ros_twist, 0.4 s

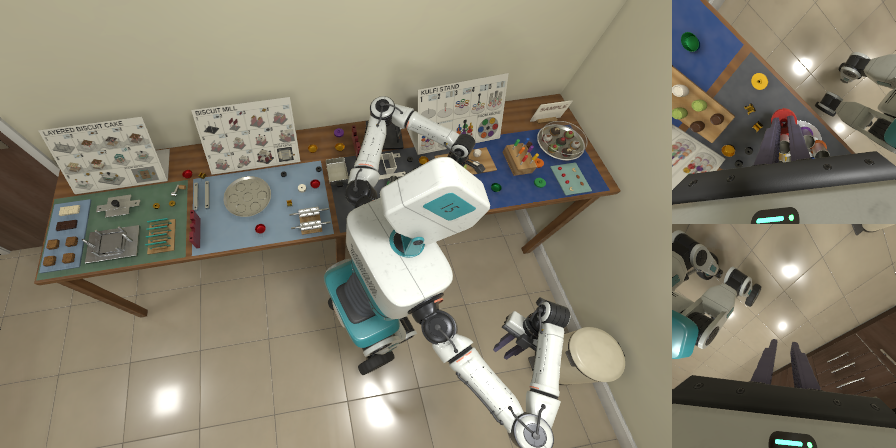R 254 -381 963, -28 -14 -95, 43 -90 0, 26. L 420 220 974, 0 0 -100, -80 -60 0, 14. Base. Camera -277 -294 2175, 18 41 -89, 90 -43 -2

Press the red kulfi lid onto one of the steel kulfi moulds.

right_twist: {linear: {x: 0.000, y: 0.000, z: 0.000}, angular: {x: 0.00, y: 0.00, z: 0.00}}
right_gripper: {position: 0.026}
left_twist: {linear: {x: 0.001, y: -0.003, z: 0.002}, angular: {x: 0.00, y: 0.00, z: 0.00}}
left_gripper: {position: 0.000}
cmd_vel: {linear: {x: 0.188, y: 0.005}, angular: {z: 0.125}}
